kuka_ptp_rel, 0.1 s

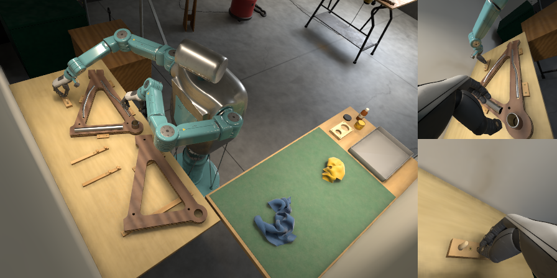R joints 96 67 -106 74 64 -45 52, 579 -543 44, 0 0 -100, 88 -48 0, 0, tips 16 40 123, 21 51 125, 4 57 126. L joints 102 -6 -87 108 61 -77 69, 335 -175 172, 0 1 -100, -65 76 0, 48, tips 15 -15 124, 21 -78 125, 4 -79 125. Torso joints 287. Base. Camera 750 742 1275, -46 -41 -79, -80 58 16

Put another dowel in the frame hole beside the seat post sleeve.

R: PTP_REL {A1 1.41, A2 0.31, A3 0.78, A4 2.19, A5 -0.59, A6 -2.71, A7 0.85}
L: PTP_REL {A1 -0.02, A2 0.01, A3 -0.01, A4 -0.08, A5 0.01, A6 0.05, A7 -0.08}
